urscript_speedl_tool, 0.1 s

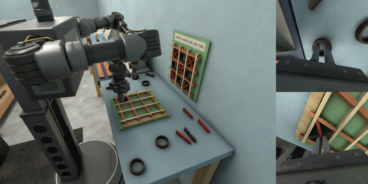R -120 522 706, 0 100 0, 90 0 -44, 7. L -39 546 1055, 0 100 0, 6 0 -100, 15. Base. Camera 563, -2 55 83, 100 3 0

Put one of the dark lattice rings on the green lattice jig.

speedl(in_tool([-0.001, -0.002, 0.030, 0.00, 0.00, 0.00]), a=5) # right
rq_move(255) # right
speedl(in_tool([0.000, 0.000, 0.000, 0.00, 0.00, 0.00]), a=5) # left
rq_move(191) # left
set_base([0.000, 0.000, 0.00])
